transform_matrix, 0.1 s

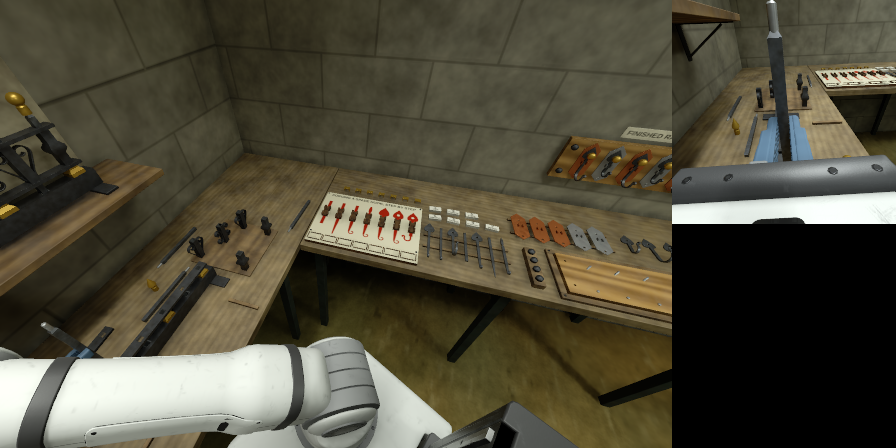R 498 289 206, 41 -90 -14, -91 -42 5, 12. Base. Camera -21 90 774, 48 -53 -70, -74 -67 0
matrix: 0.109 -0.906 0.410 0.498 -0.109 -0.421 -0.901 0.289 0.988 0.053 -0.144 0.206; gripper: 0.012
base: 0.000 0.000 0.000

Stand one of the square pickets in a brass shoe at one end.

matrix: 0.056 -0.905 0.423 0.504 -0.109 -0.426 -0.898 0.297 0.992 0.004 -0.123 0.198; gripper: 0.000
